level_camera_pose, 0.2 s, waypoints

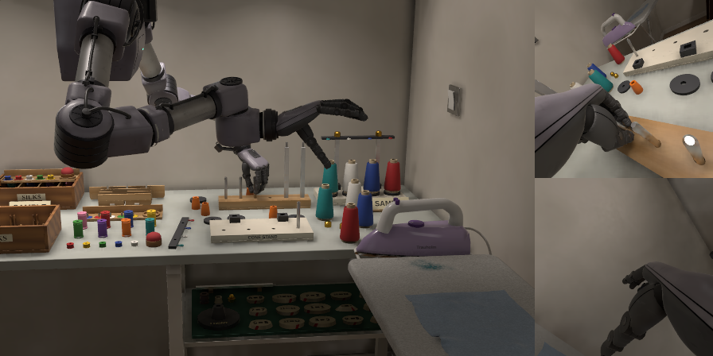R 155 285 1343, 82 57 -10, 58 -81 10, 96, tips 15 -12 123, 26 105 124, 5 106 125, -16 106 122, -40 102 103. L -39 644 2209, 5 100 -4, -78 7 63, 6, tips 15 -34 125, 21 -56 125, 5 -54 126, -11 -40 66, -27 -38 59. Base. Camera 704, 0 26 96, 100 -1 0
R539571586582557490558419510096t500500500i500500500m500500500r500500500l500500500 L490661802505600496422507563006t500500500i500500500m500500500r500500500l500500500 B500500500

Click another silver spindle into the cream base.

L490661802505600496422507563004i500504500m500500499
